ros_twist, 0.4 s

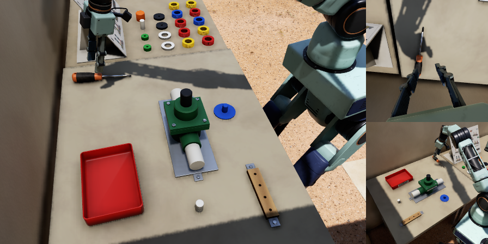R 652 -354 105, 25 -6 -97, -14 99 -10, 54. Base. Camera 726 516 717, -27 -62 -74, -92 40 1

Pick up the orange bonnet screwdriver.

twist: {linear: {x: 0.059, y: -0.109, z: -0.070}, angular: {x: -0.02, y: -0.08, z: -0.73}}
gripper: {position: 0.054}
cmd_vel: {linear: {x: 0.000, y: 0.000}, angular: {z: 0.000}}
